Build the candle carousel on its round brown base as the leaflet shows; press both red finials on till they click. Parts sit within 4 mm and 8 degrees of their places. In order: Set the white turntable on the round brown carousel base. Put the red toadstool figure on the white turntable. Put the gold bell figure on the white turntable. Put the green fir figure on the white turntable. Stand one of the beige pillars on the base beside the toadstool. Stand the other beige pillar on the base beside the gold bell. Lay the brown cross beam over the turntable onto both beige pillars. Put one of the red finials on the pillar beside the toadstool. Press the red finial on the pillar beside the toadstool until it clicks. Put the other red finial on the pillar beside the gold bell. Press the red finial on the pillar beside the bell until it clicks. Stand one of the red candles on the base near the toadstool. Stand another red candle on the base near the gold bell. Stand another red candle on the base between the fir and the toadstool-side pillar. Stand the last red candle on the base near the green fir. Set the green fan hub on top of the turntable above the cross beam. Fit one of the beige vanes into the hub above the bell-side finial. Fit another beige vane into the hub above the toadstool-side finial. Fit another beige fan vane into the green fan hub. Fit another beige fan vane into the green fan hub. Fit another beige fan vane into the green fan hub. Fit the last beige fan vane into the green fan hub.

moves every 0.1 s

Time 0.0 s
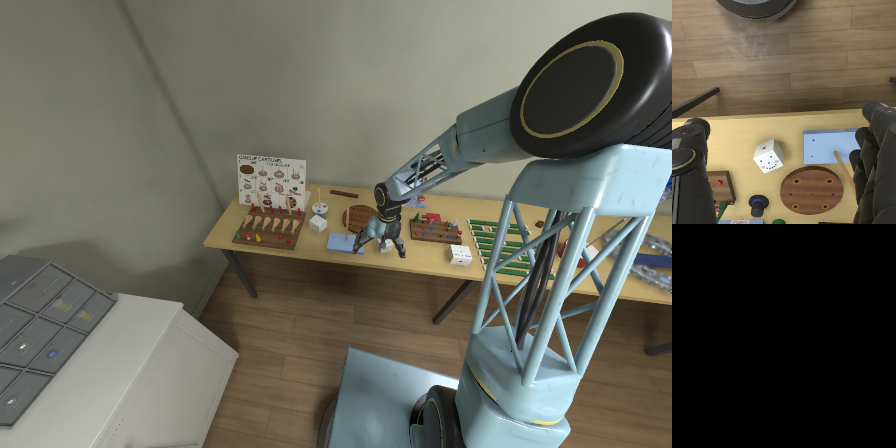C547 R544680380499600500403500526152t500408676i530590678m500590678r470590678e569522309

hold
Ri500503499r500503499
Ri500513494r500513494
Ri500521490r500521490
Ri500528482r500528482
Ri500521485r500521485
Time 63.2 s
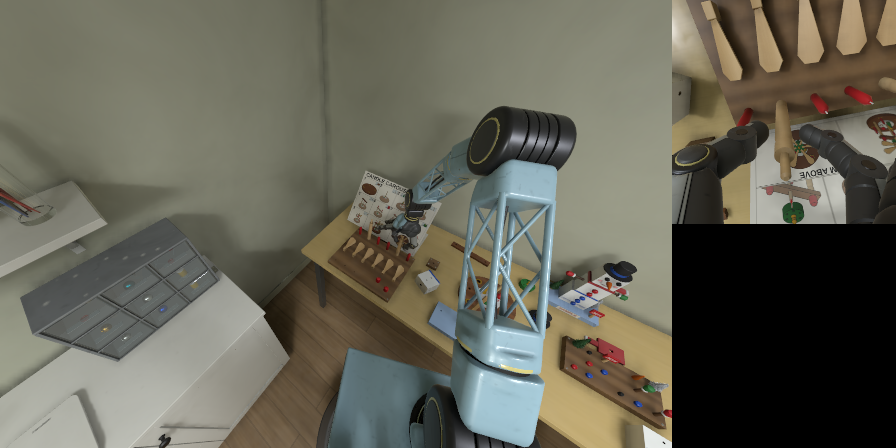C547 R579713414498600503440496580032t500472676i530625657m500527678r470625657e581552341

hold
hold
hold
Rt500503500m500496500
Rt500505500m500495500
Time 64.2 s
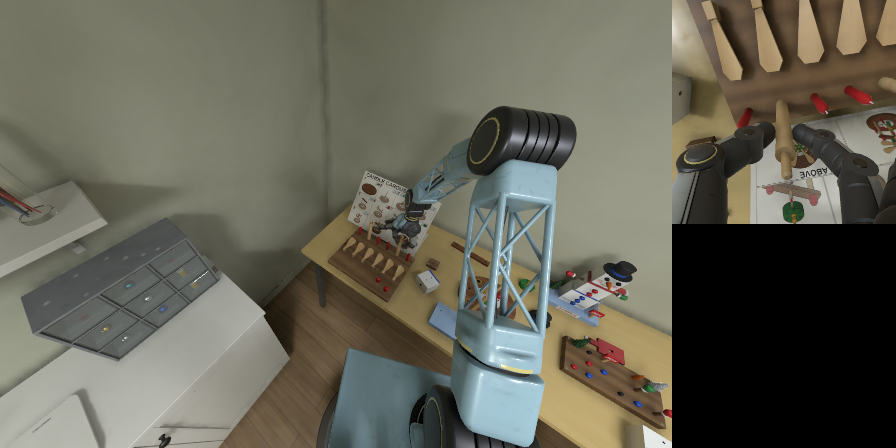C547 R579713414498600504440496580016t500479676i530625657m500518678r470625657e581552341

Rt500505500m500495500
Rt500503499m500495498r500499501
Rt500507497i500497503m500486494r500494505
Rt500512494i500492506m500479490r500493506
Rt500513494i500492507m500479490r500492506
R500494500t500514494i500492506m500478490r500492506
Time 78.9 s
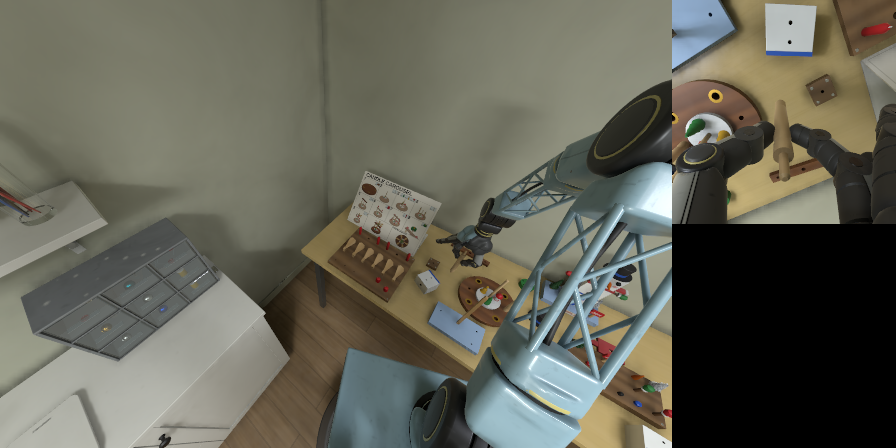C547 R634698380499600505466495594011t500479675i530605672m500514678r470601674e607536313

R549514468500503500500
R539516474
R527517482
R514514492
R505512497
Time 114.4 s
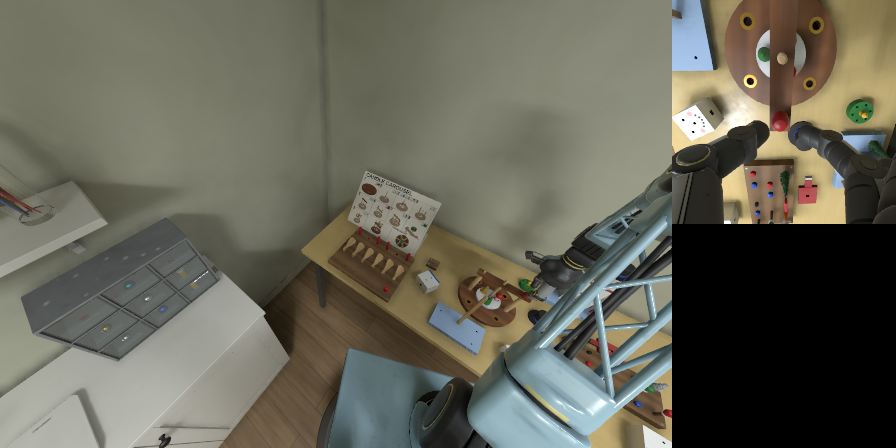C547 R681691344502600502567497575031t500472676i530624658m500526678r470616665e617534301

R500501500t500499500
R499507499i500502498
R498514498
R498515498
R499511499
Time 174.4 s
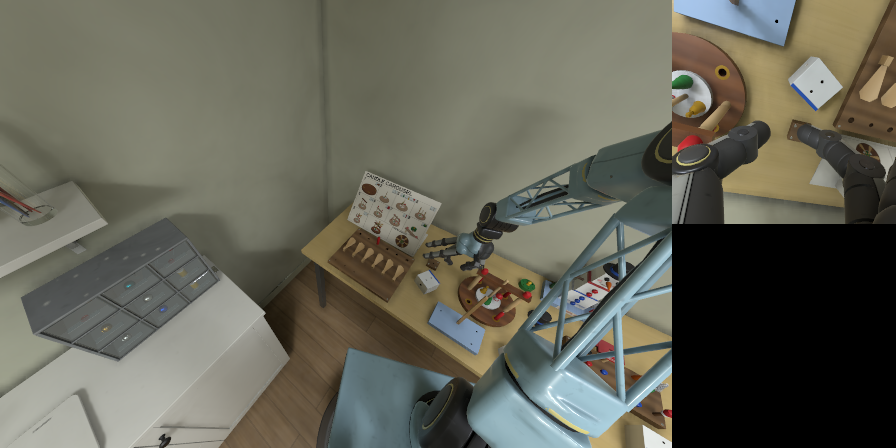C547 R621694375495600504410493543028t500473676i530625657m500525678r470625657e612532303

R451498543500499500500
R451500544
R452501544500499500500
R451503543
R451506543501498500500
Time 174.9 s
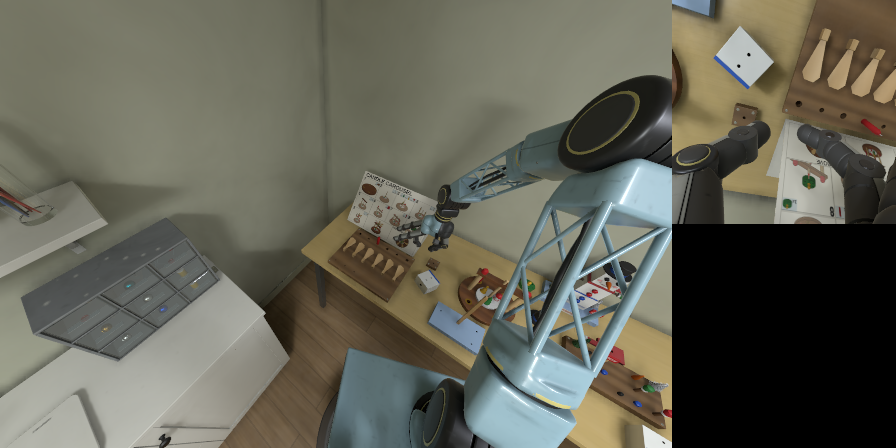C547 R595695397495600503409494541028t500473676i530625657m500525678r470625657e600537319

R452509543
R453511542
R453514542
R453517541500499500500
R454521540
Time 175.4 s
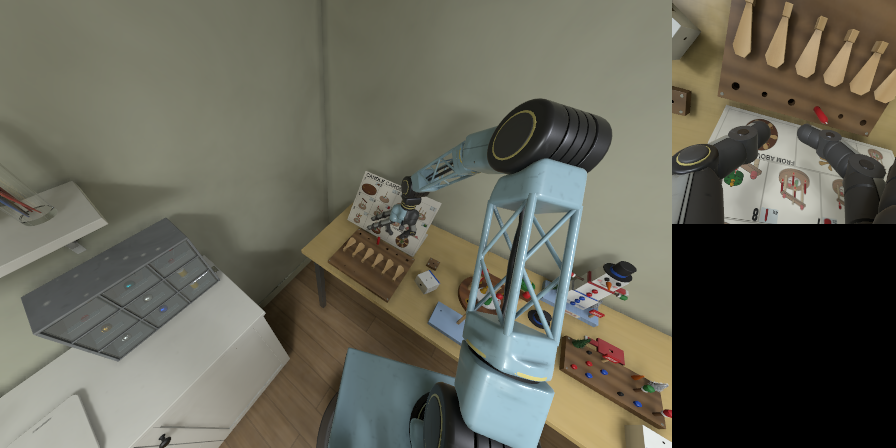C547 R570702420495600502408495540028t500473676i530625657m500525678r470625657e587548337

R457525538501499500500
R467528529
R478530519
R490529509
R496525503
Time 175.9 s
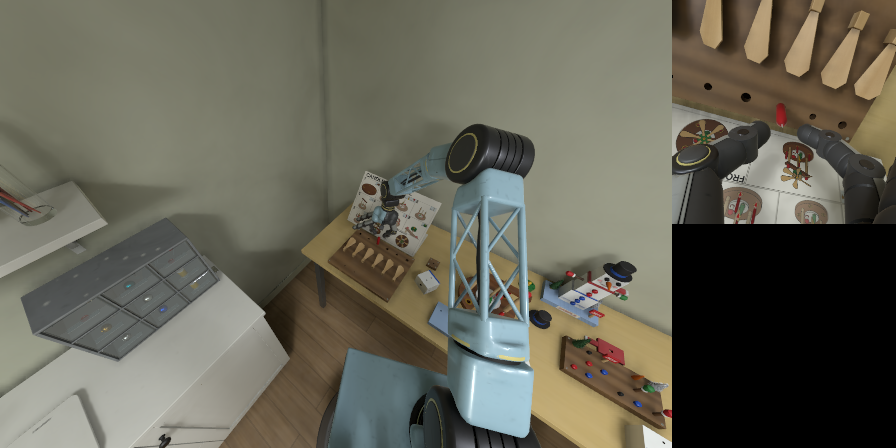C547 R557717431495600502408495539028t500473676i530625657m500525678r470625657e578563350

R500519501
R500514500
hold
R500502499
hold
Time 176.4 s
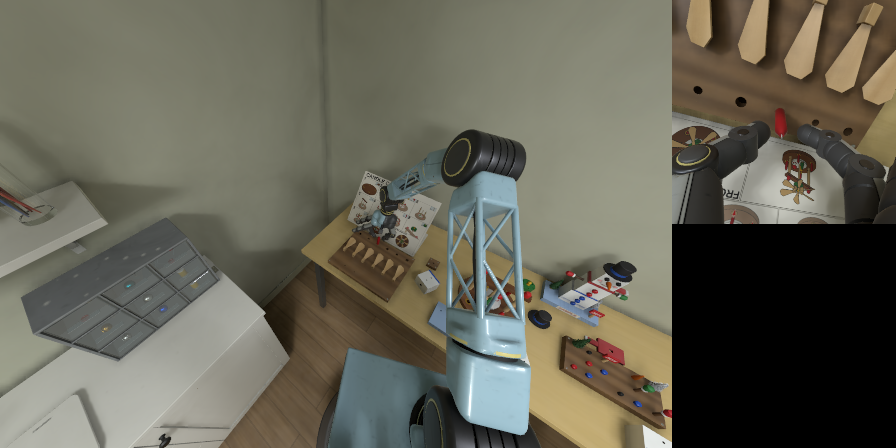C547 R556722431495600503408494539028t500473676i530625657m500525678r470625657e578567353

hold
R501506500t500501500m500498500
R501511499t500504500m500495500
R501509499
R500503500t500504500m500495500
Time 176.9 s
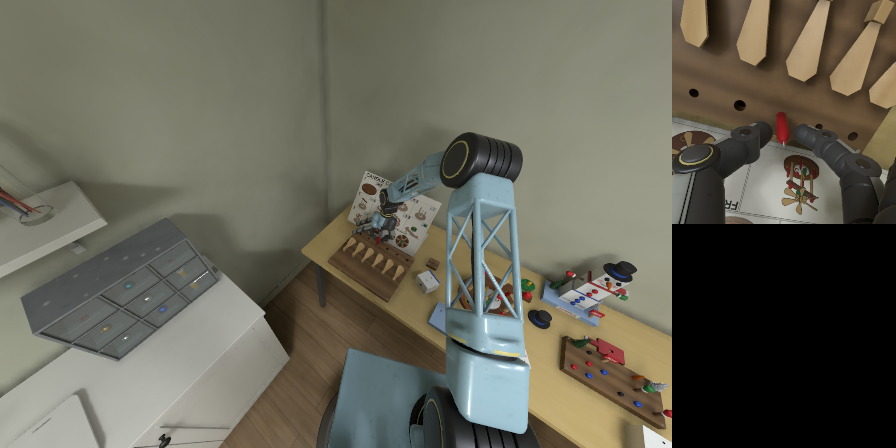C547 R557725431495600503408494539021t500476676i530625657m500521678r470625657e578569354

Rt500504500m500495500
Rt500504500m500495500
Rt500504500m500495500
Rt500504500m500495500
Rt500504500m500495500
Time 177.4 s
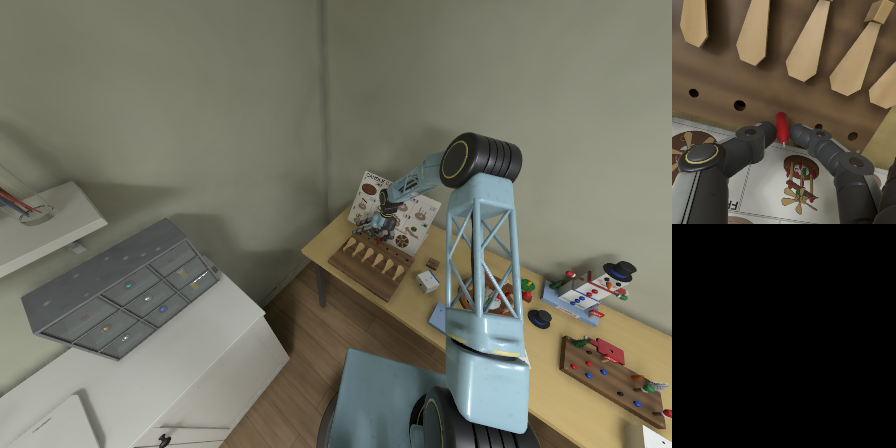C547 R557725431495600503408494539011t500481676i530625657m500515679r470625657e578569354

Rt500502499m500496498r500499501
Rt500506498i500497503m500489495r500496503
R500499500t500511495i500493506m500481491r500493506
R500495500t500512495i500492507m500481491r500493506
R500490500t500513495i500492506m500481492r500492506
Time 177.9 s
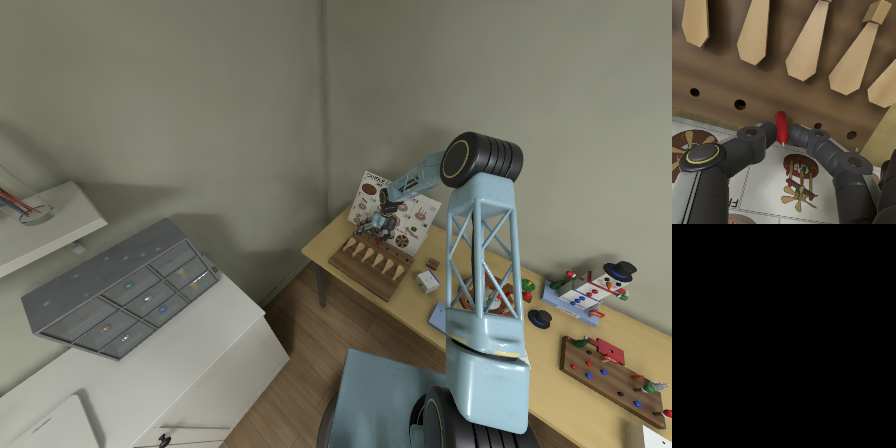C547 R557724431495600503408494539008t500482675i530619662m500513677r470619662e578569354

R501485499i500492506m500481491r500492506
R500484500i500492506r500492506
R500489500i500492505r500492505
Ri500492505r500492505
Ri500495503r500493505
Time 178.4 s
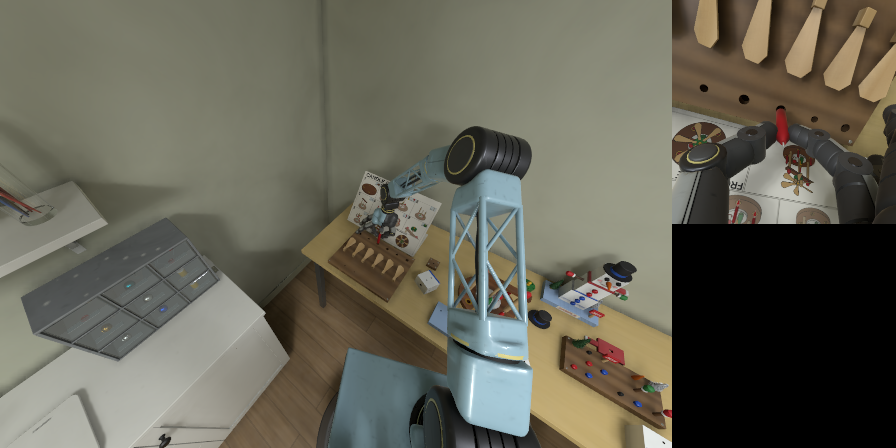C547 R557719431495600503408494539008t500482675i530607670m500513677r470607670e578565351

Ri500494503r500492504
R500499500i500494503r500495503
R501493499r500500499
R505485498i500495503r500498501
R518475492i500495502
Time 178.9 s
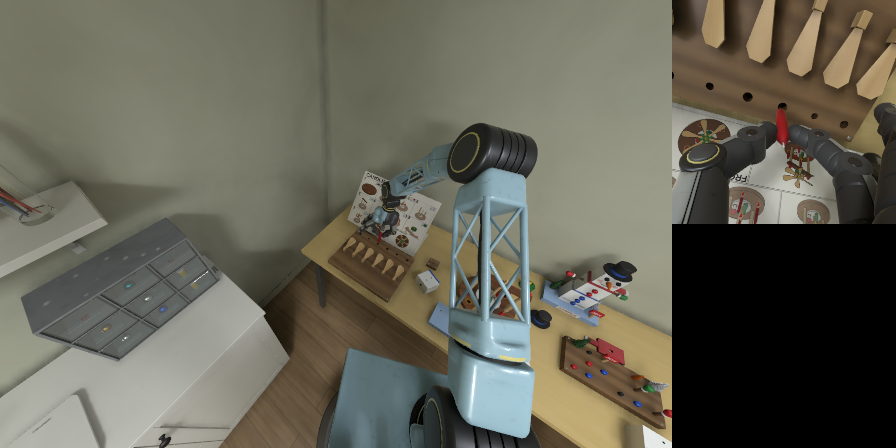C547 R558714430495600503408494539008t500482675i530599675m500513677r470601674e579563350

R532470486500501500500r500495502
R546468481
R553470477500501500500i500498501
R557474475500502500500r500497501
R557477473
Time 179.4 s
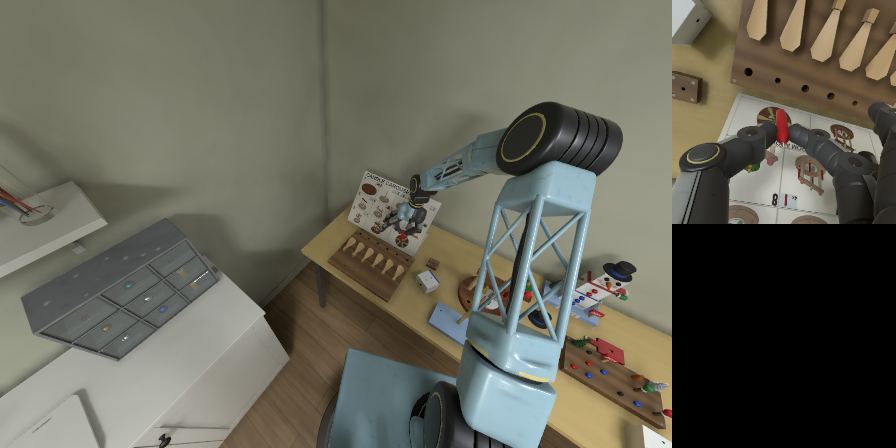C547 R581700421495600504409494541008t500482675i530595676m500513677r470596675e592549336

R556482469499501500500
R555487465499501500500
R553492460499502500500
R550496456
R547500453500502499500
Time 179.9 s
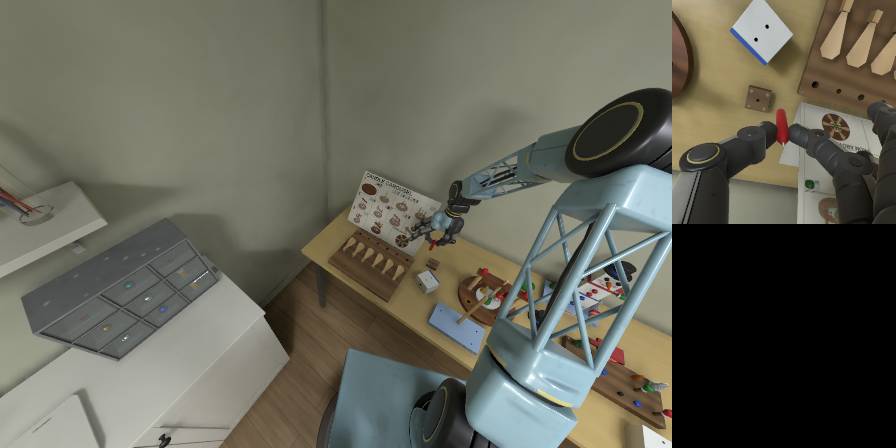C547 R611694399495600504410494543008t500482675i530594677m500513677r470595676e606540320

R544504451
R541508448
R539511447
R537515446
R535518447
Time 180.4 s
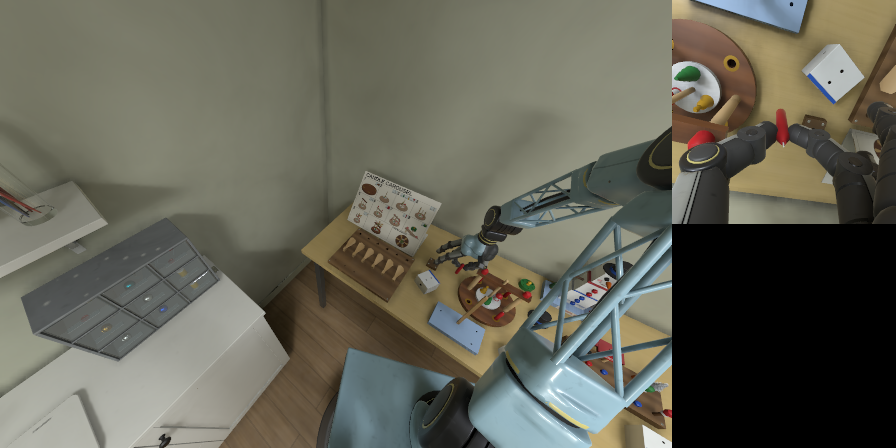C547 R631699374496600505410494544008t500482675i530594677m500513677r470595676e617536305

R533524449
R531528453
R523532464
R514532478
R506527490
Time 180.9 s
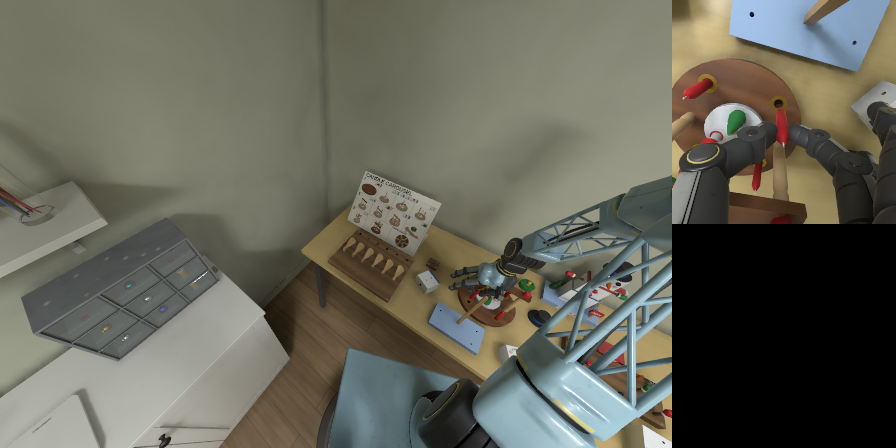C547 R645715352496600504411494544008t500482675i530594677m500513677r470595676e630542300

R501518497
R499508500
hold
hold
hold
R501502500500500501500
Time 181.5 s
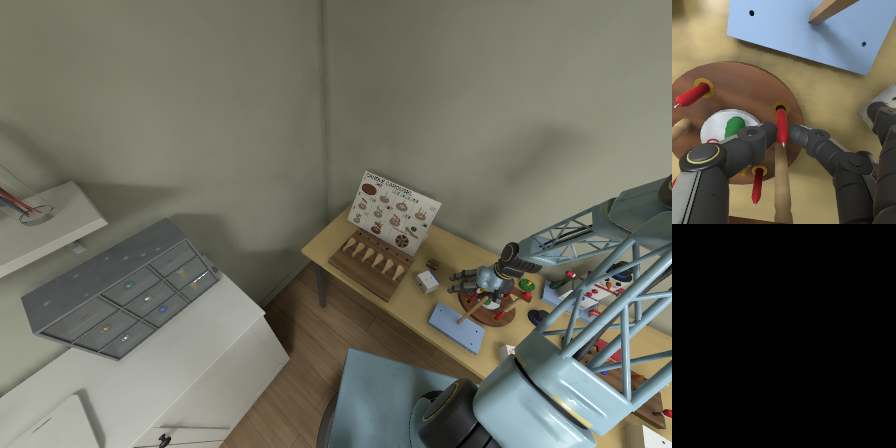C547 R645718352496600504411495544008t500482675i530594677m500513677r470595676e631545303

R501504500
R501507499
R500507500
R500508501
R500509500
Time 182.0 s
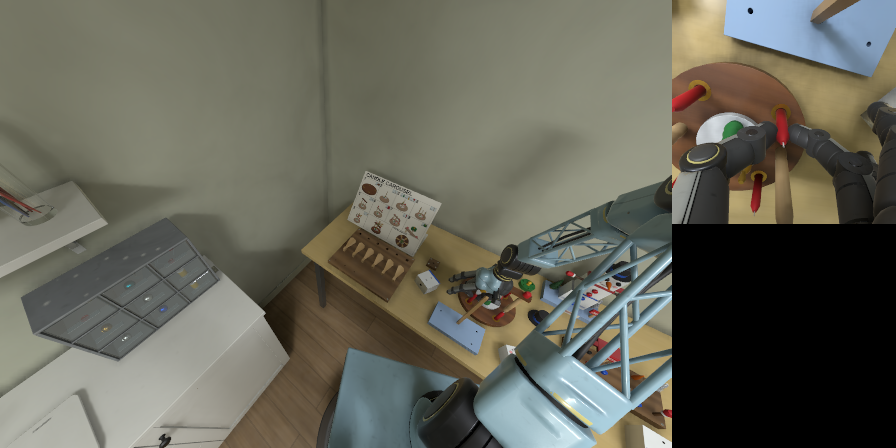C547 R645722352495600504411494544008t500482675i530594677m500513677r470595676e633547304

R500510500
R500509500
R500506500
hold
hold
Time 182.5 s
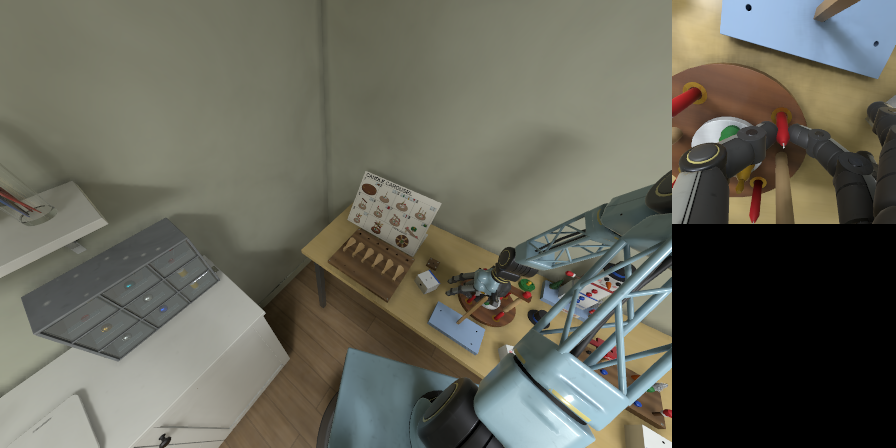C547 R645725352495600504411494544007t500482675i530594677m500513677r470595676e634549306

hold
Rt500506498m500490497
Rt500499500m500499500
Rm500501500
Rt500499500
Rt500499500
Rt500499500m500501500
Rt500495500i500502499m500505500r500502499
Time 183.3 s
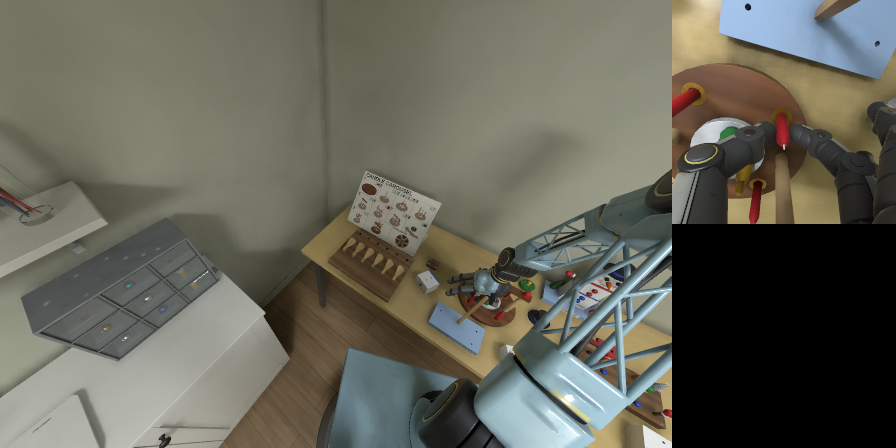C547 R645725352495600504411494544012t500480675i530594677m500515678r470595676e634550306

Rt500494500i500516492m500507500r500515492
Ri500523487r500517491
Rt500498500i500522486r500517490
R500495500i500515489r500515490
R500487500i500509492r500513490
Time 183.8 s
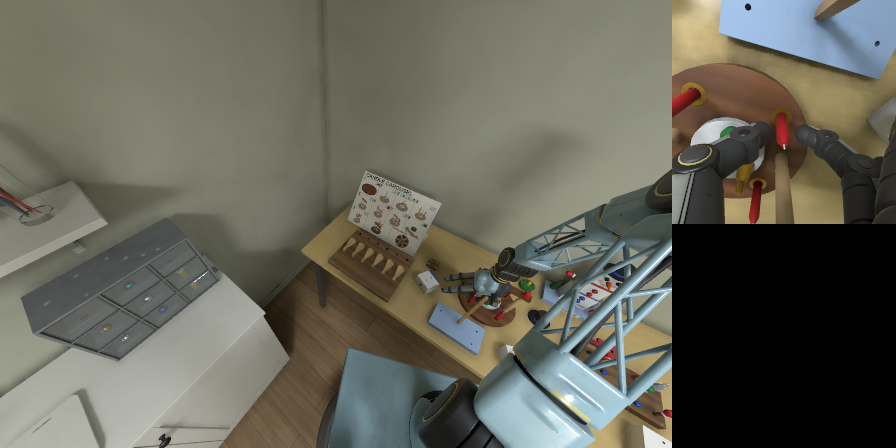C547 R645725352495600504411494544024t500475675i530616664m500522678r470612667e634549305

R500479500i500508493r500510492
R500474500i500505496r500506495
R500478500i500505496
R500489499
hold
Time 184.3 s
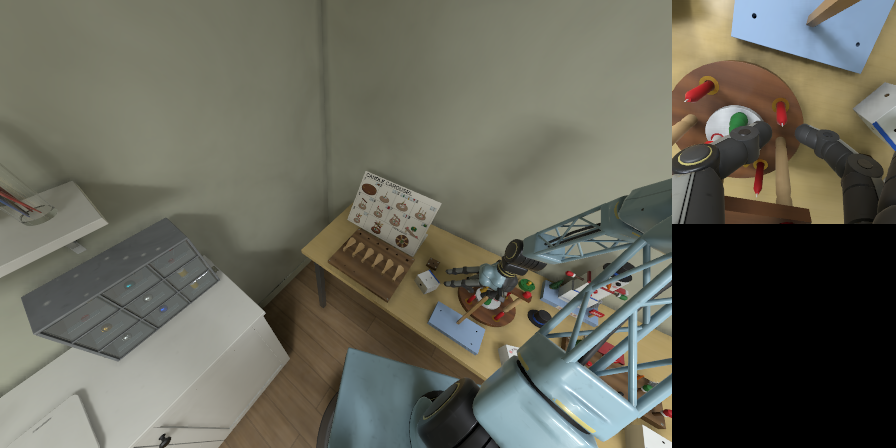C547 R645714352496600504411494544024t500475675i530624658m500522678r470624657e631542300

R500501500
Ri500502498
R500496500t500496500m500505500
R500489500499501500500t500492500m500508500
R503475499499502500500t500489500m500511500
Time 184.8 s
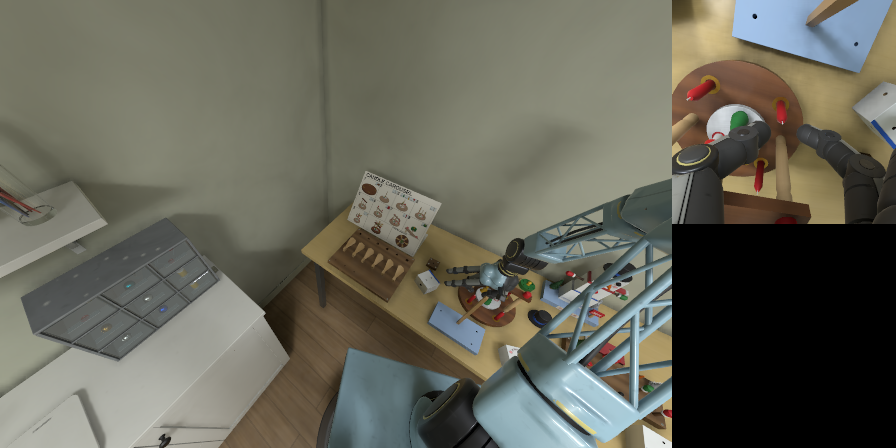C547 R645714352495600504411494544027t500474675i530623659m500524678r470624657e630541298

R508459499500504499500t500488500m500512500e483476478
R518451501501507499500t500488500m500512500e481474475
R527454505501510499500t500488500m500512500e486480478
R540467509501513499500t500490500m500510500
R552481512501515498500m500506500
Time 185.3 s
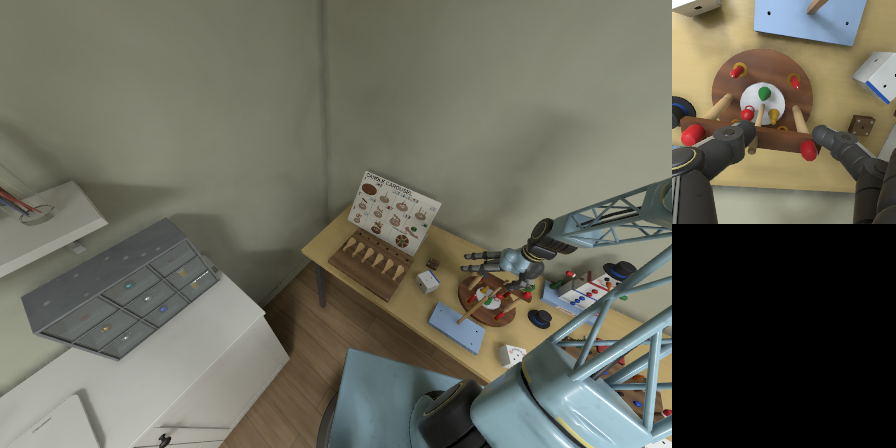C547 R657691354498600506418495557063t500456676i530623659m500542678r470624657e624531288

R560495514502517498500
R563505517502517498500
R564512517501517497500
R563516517501517496500
R562520517502518496500
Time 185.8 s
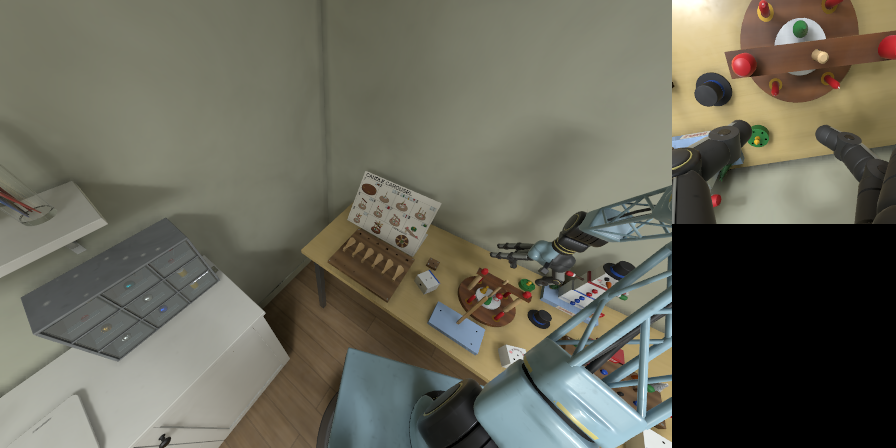C547 R689694363504600507439496579069t500453676i530623659m500545678r470624657e635543294

R561525516502518496500
R556534515501517496500
R549543515501515496500
R539547512501512496500
R527546509501507497500
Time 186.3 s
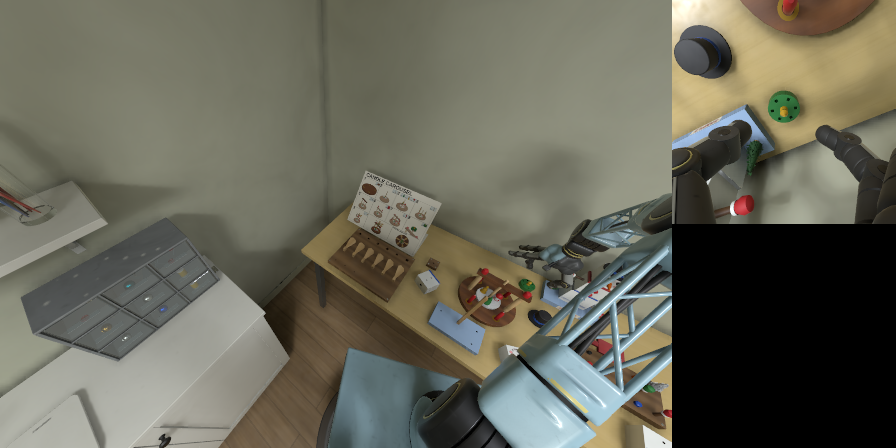C547 R717712370510599507465497593069t500453676i530623659m500545678r470624657e647565307

R515537506500503498500
R507525504
R503514502
R501506500501500499500
hold
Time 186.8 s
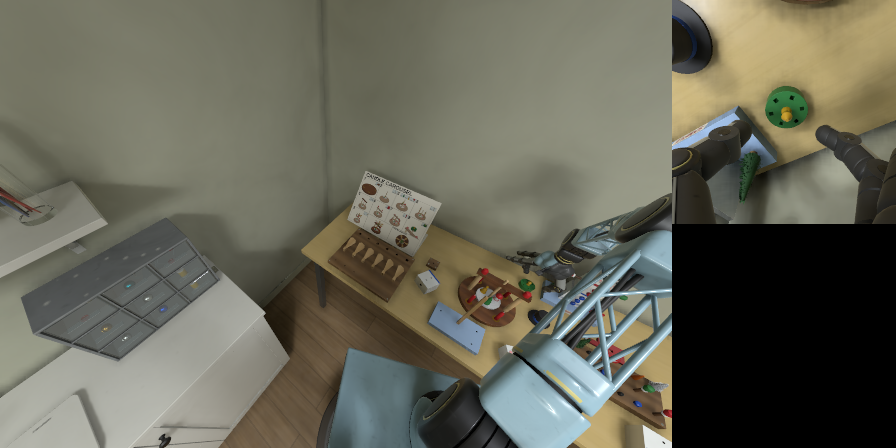C547 R721724372512599506467498594069t500453676i530623659m500545678r470624657e651576311

hold
hold
R498503503500501499500
R497508504500502499500
R497519504500502500500
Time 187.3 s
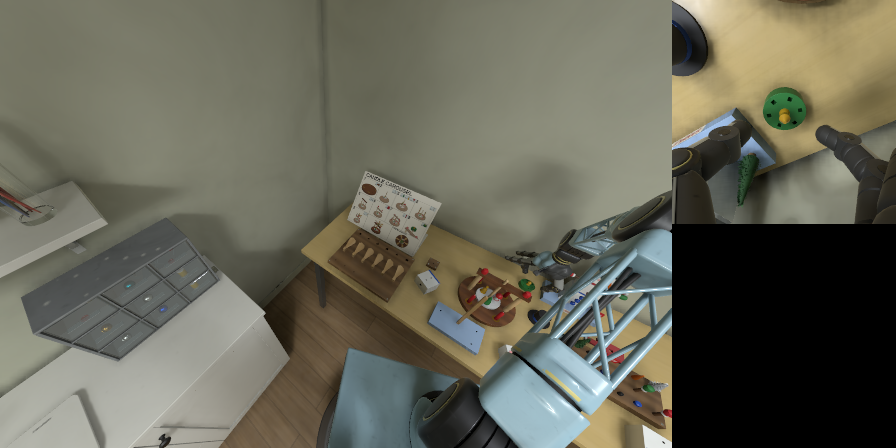C547 R721725373513599507469498595069t500453676i530623659m500545678r470624657e651576313

R499527502
R500527500
R499519500
R499510500
hold
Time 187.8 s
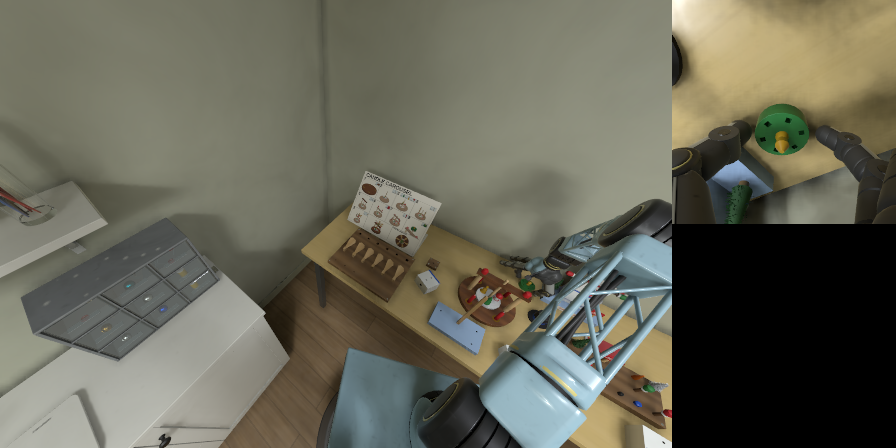C547 R720736374513599506469498595069t500453676i530623659m500545678r470624657e653584315

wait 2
Rt500502500i500502498m500498500
Rt500505500m500495500
hold
Rt500505500m500495500
Rt500505500m500495500
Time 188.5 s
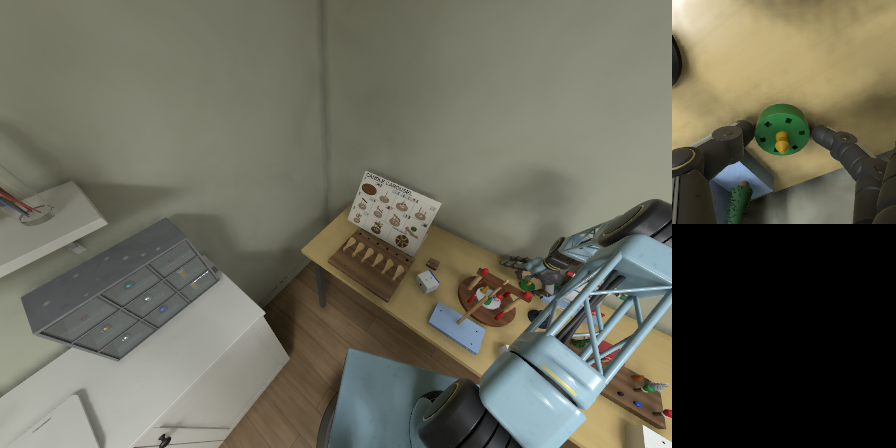C547 R720736374513599506469498595060t500457676i530622660m500540678r470624657e653584315

Rt500505500m500495500
R500500500t500505500m500495500
Rt500501500m500499500
Rt500503500i500502498m500495499r500498501
Rt500506499i500498501m500490498r500494505
R500498500t500507498i500494505m500487497r500493506
R500490500i500492506m500489498r500492506
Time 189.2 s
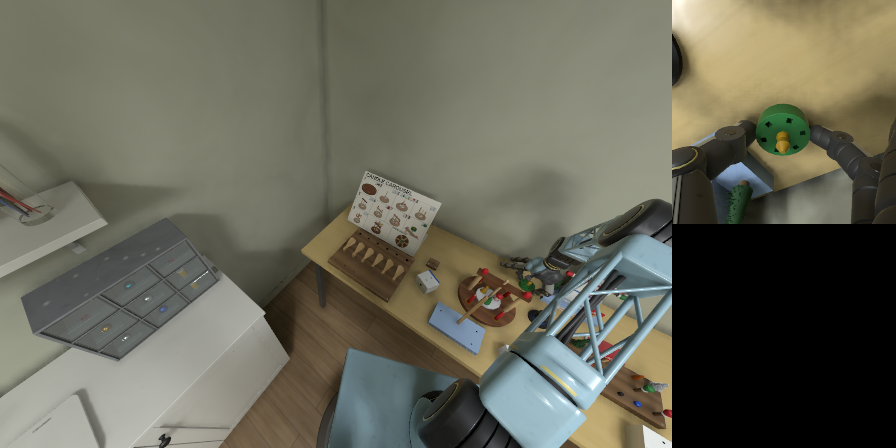C547 R720736373513599506469498595053t500460676i530616665m500536678r470619662e653584315

R500483500t500509499i500494505m500488498r500492506
R500485500i500495503r500492506
Ri500498501r500492505
R500500500500500500500i500498501r500492505
Ri500494503m500487497r500492505
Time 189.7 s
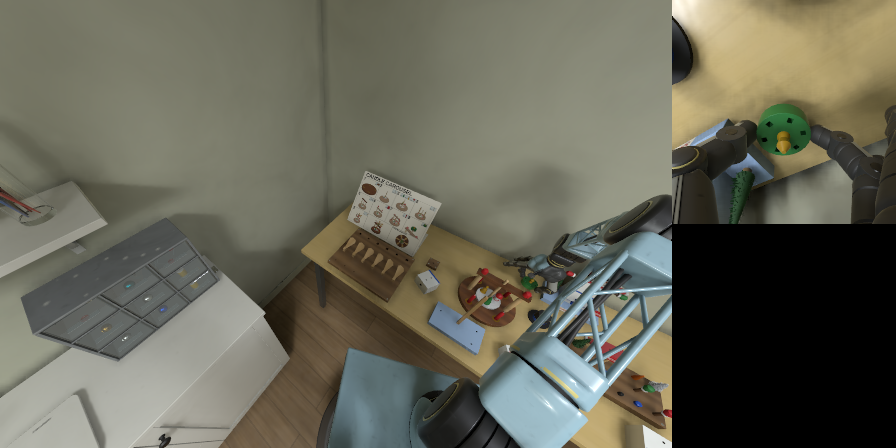C547 R720731373513599507469498595053t500460676i530609669m500537678r470608669e652580314

R499498500i500494504r500492505
R497493499i500494504r500492505
R492484497500501500500i500494503
R479472493500505500500i500498501r500496502
R466463489500510500500
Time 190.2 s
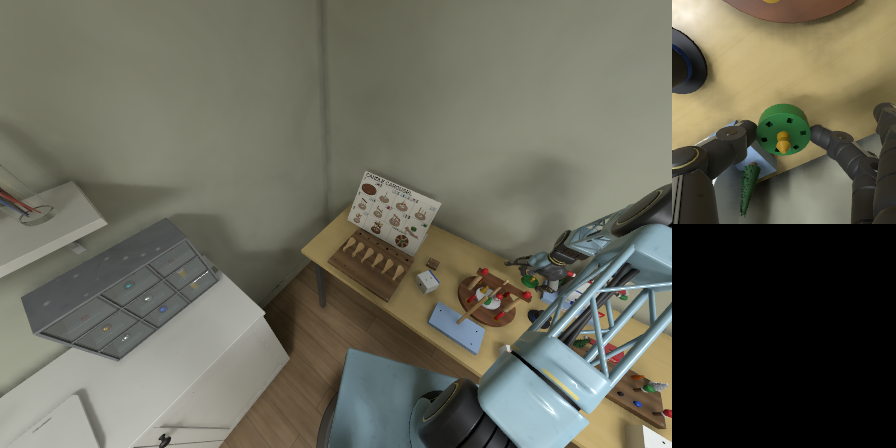C547 R714723372513599506474497597053t500460676i530600674m500537678r470598675e648573313

R456457486500517500500i500499500r500499500
R451454485500522500500
R449454484500525501500r500499500
R449454484499526501500i500497501r500498501
R450454483499526501500
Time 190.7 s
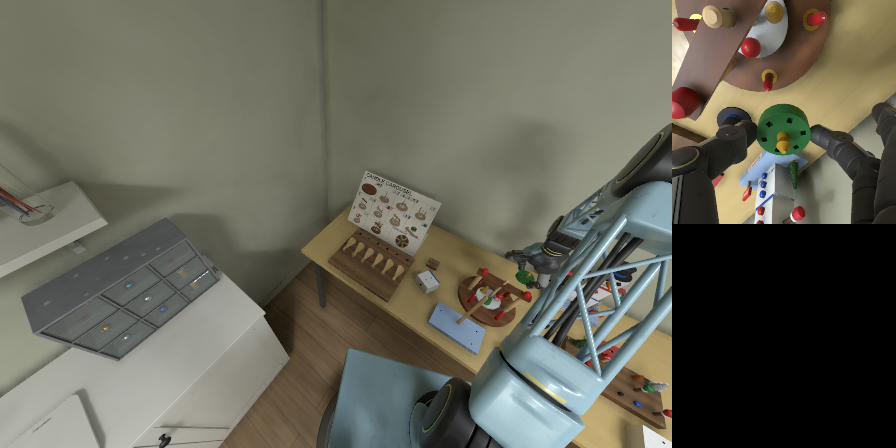C547 R689699363515599502515496599053t500460676i530598675m500537678r470596676e623546313

R449455484499524501500i500496501
R450461484499521501500
R454469485499518501500
R465485488499511501500
R476500492499505501500
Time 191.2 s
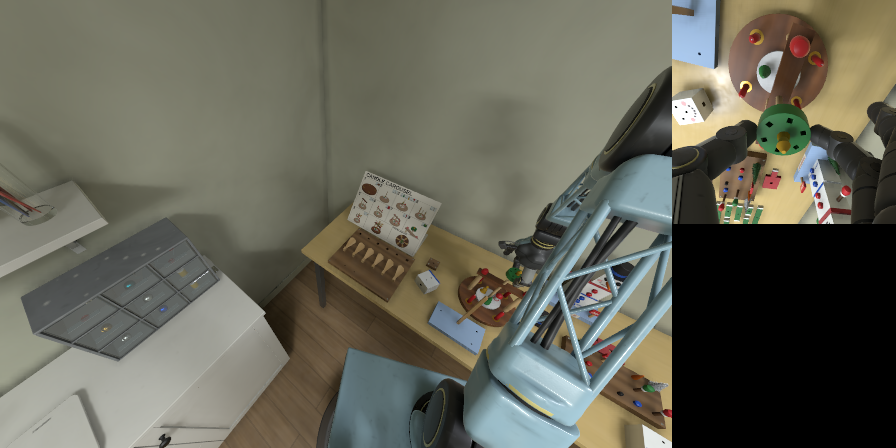C547 R667684356515599498544495590053t500460676i530594676m500537678r470595676e600529308

R489510496
R496513499
R499509500
hold
hold
hold
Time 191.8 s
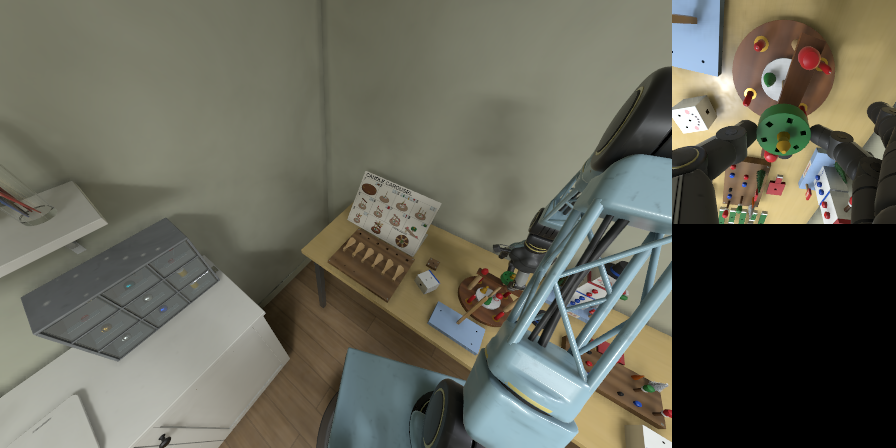C547 R665688355514599497545497589053t500460676i530594676m500537678r470595677e599530310

R501501502
R502502503499500500500
R502503502
R501503501
R500504500
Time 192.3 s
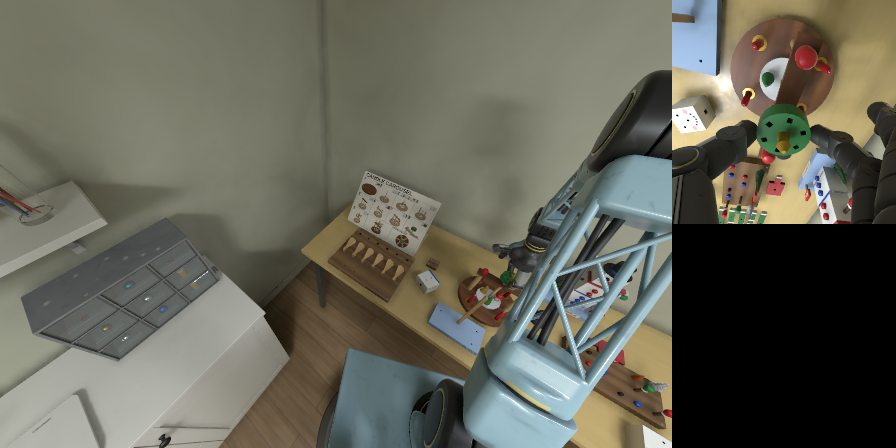C547 R666689356514599496545498589053t500460676i530594676m500537678r470595677e600531312

R500506500
R500508500
R500507500
R500506500
R500505500
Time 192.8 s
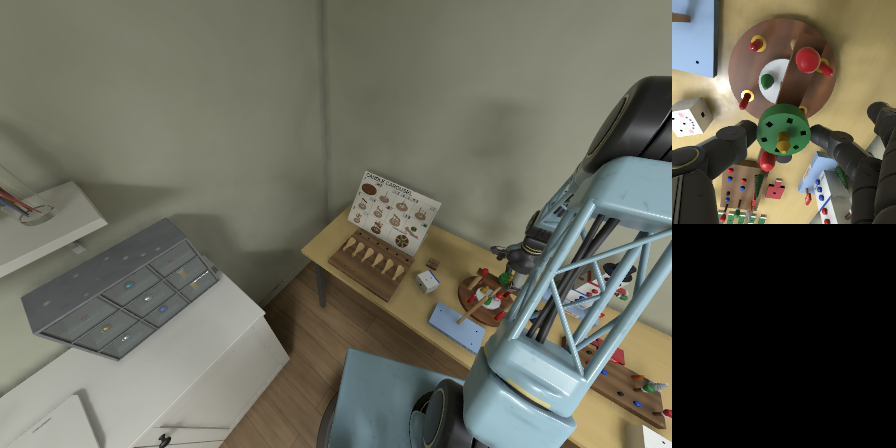C547 R666693356514599496545498589053t500460676i530594676m500537678r470595677e601533314

R500503500
R500501500
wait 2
Rt500504499m500494499
Rt500499500m500499500
Rm500501500
Rt500499500
Rt500499500m500501500
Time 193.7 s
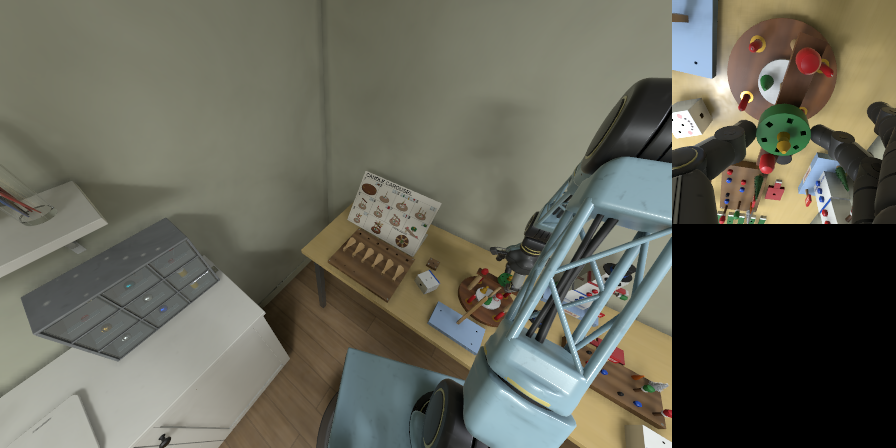C547 R666694356514599496545498589057t500459676i530594676m500538678r470595677e601534314

Ri500502499m500501500r500502499
Rt500495500i500504498m500505500r500504498
Rt500495500i500514493m500506500r500516491
Rt500496500i500522487m500504500r500521487
Ri500520488r500521486
R500496500i500513491r500515489
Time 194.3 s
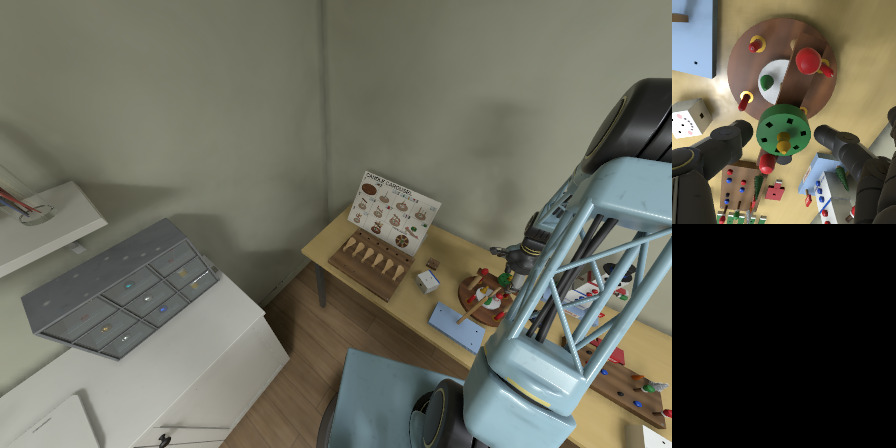C547 R666694356514599496545498589066t500454676i530610668m500543678r470611667e602534314

R500491500i500509493r500509493
R500486500i500507494r500506495
R500483500
R500480500
R500479499i500502499
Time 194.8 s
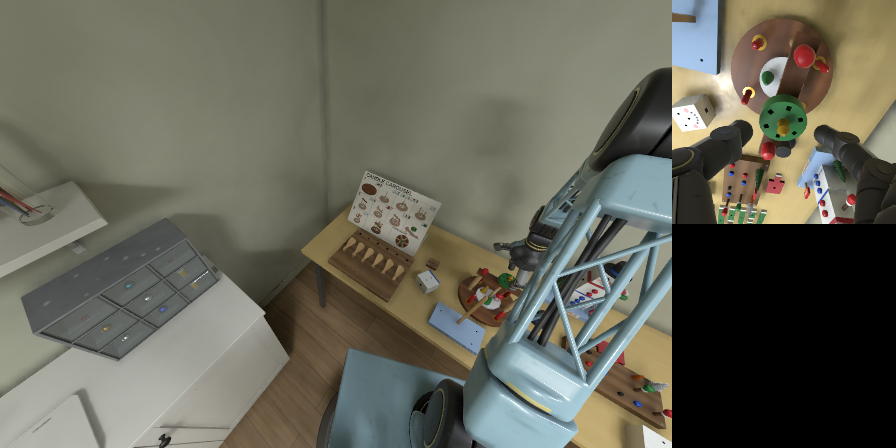C547 R666688356514599496545497589066t500454676i530623658m500543678r470624658e599530310

R500482500
R500491500
hold
hold
hold
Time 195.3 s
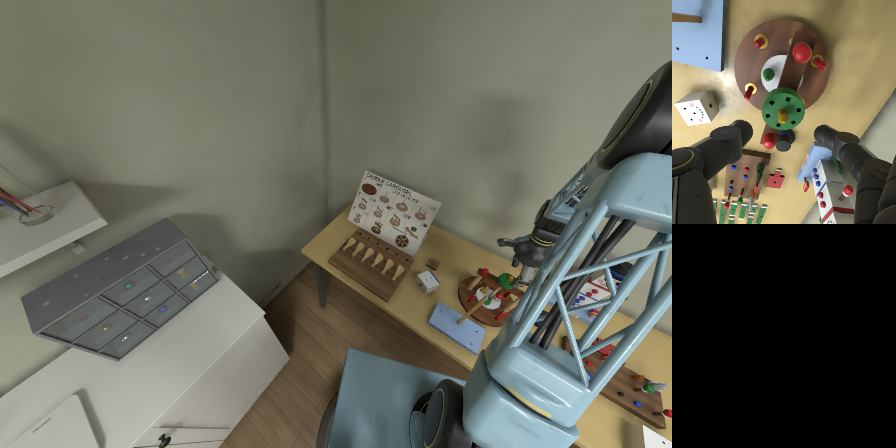C547 R666682356514599496545498589066t500454676i530625657m500543678r470624657e597528308

R497495501t500504500m500496500
R491492503499500501500t500507500m500493500
R478493509t500510500m500490500
R464497516500498501500t500512500m500489500
R451503523501494501500t500512500m500488500
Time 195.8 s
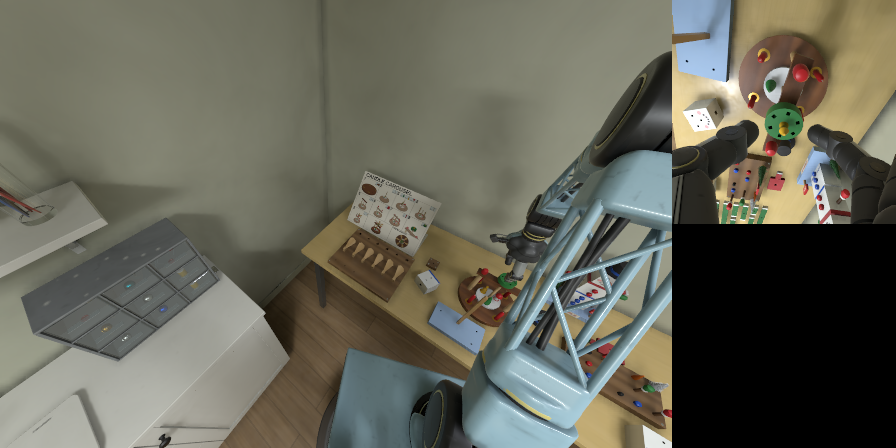C547 R657680359513599496544498590049t500462676i530625657m500534678r470624657e592526308

R444508527502491502500t500512500m500488500
R441512528502487504500t500503499m500497499
R442514528502484506500t500506499i500497502m500492498r500496504
R442515527502482506500t500502500i500500499m500498500r500501500
R443516527502481507500t500500501i500501499m500500501
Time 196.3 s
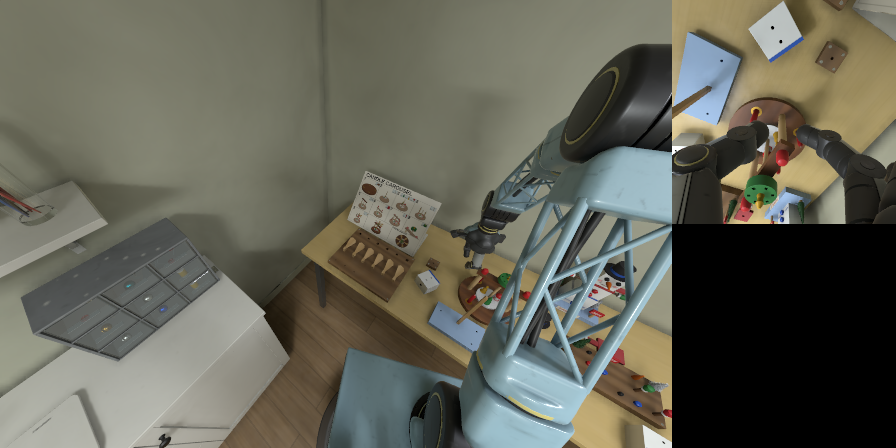C547 R627686374507600501521498598027t500473675i530622659m500523677r470623659e586526311

R443517528502481507500t500503499i500501500m500497499r500500499
R443518528501481507500t500501500i500501499m500499500r500501499
R443518528501481507500r500501499
R443518528501482507500t500503499i500499501m500496499r500502498
R443518528500482507500t500506498i500498502m500491497r500497502e499518523
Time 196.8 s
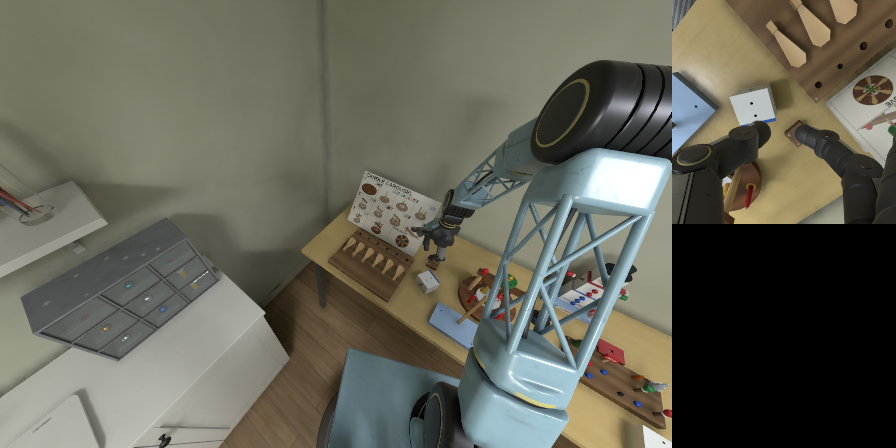C547 R596695388495600503486497599025t500474675i530620661m500522677r470622660e586532320

R443519528499481507500t500499500i500504496m500501500r500503497e498521526
R443519529499481507500t500501500i500503497m500499500r500504496e499523528
R444518528499481507500t500499501i500504496m500506502r500505496
R444518528499481507500i500503497r500505496
R443519529498482506500
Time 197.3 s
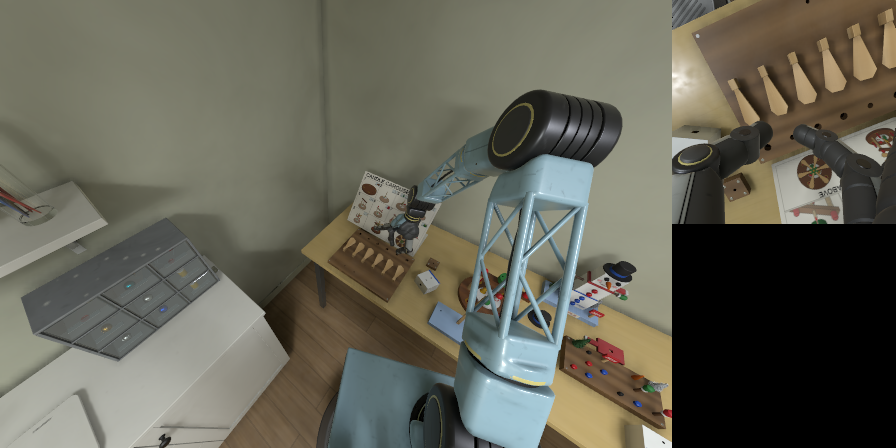C547 R566705403483599495453496588022t500476675i530620661m500521677r470620661e583545335

R443520529498482506500r500504496
R443520528498482506500i500503497r500503497
R443520528498483505500r500503497
R443520528497485504500i500503497r500505496
R444523527498489503500i500507494
